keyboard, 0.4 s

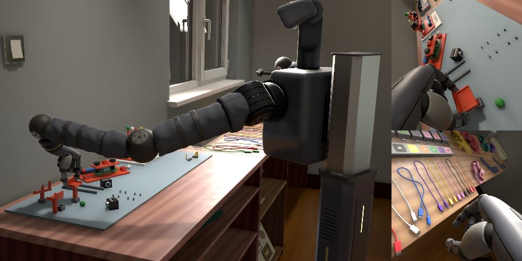R 377 340 2174, 9 100 2, -9 -1 100, 13, tips 15 27 124, 15 66 126, 7 44 74, -10 40 66, -22 39 60. L -388 475 1426, 0 100 0, -37 0 -93, 21, tips 15 -21 124, 14 -72 125, 6 -43 64, -10 -41 57, -21 -41 53. Base. Camera 551, 0 21 98, 100 -2 0

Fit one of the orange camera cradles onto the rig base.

R> x1 L> d1 r31 w17 q13 x14 middle 0 -1 -2 ring 0 -1 -1 little 0 -1 -1
